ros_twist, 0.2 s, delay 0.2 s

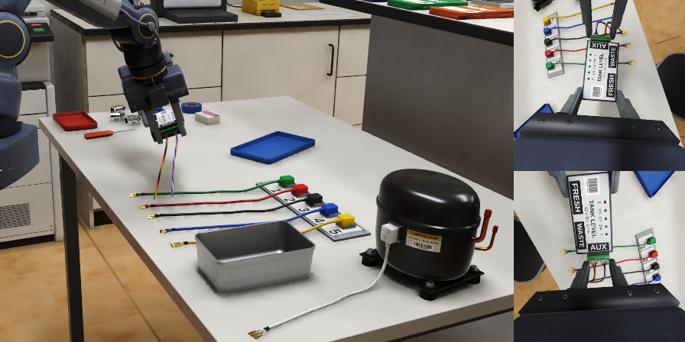R 392 300 133, 14 31 -94, 76 58 30, 35. L 311 401 131, 51 -25 -82, -77 -56 -31, 60. Camera 1102 -856 535, -39 86 -33, 91 42 3

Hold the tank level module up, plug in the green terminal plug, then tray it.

right_twist: {linear: {x: -0.013, y: 0.012, z: 0.000}, angular: {x: -0.03, y: -0.05, z: -0.05}}
right_gripper: {position: 0.031}
left_twist: {linear: {x: 0.000, y: 0.000, z: 0.000}, angular: {x: 0.00, y: 0.00, z: 0.00}}
left_gripper: {position: 0.050}
